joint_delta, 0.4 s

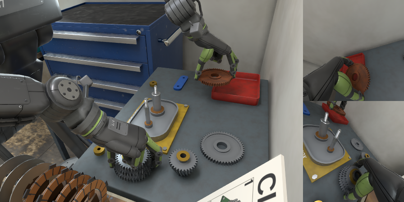R joints 82 42 -121 110 -154 42 -101, 457 -127 21, 0 0 -100, 91 43 0, 81, tips 15 -1 125, 23 95 126, 6 94 126, -10 43 56, -22 42 51. L joints 86 36 -109 91 47 -70 99, 574 206 87, -1 0 -100, -89 -46 1, 92, tips 15 7 124, 24 -101 125, 6 -100 125, -10 -43 56, -22 -42 51. Torso joints 461. Base. Camera 653 -393 410, -37 73 -57, 91 40 -8

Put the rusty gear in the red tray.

R506502500506504502498485t502541497i498478501m500481498r500500500l501499501 L481463503369526492533485t501473502i498513502m501512500r500500500l500500500 T498 B500500500
